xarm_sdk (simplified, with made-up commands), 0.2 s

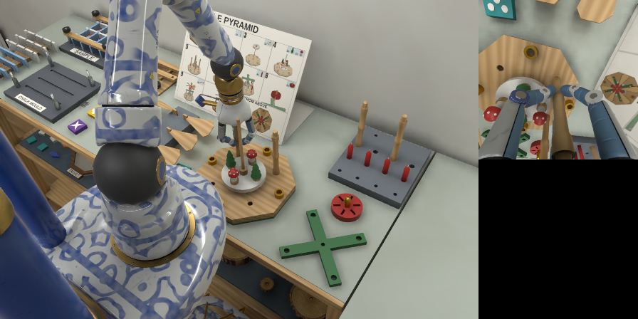R 442 101 86, 5 2 -100, 96 -26 4, 10, tips 0 -13 146, 11 6 146, -12 7 145. Base. Camera -183 -447 879, 52 46 -72, 60 -80 -8
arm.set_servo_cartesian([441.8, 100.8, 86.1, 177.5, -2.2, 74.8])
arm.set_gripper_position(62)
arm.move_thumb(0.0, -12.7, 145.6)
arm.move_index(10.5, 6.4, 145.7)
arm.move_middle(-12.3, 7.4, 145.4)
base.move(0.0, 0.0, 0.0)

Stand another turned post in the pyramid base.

arm.set_servo_cartesian([441.9, 101.3, 86.8, 177.3, -2.0, 74.8])
arm.set_gripper_position(51)
arm.move_thumb(0.0, -12.9, 145.7)
arm.move_middle(-12.4, 7.3, 145.5)
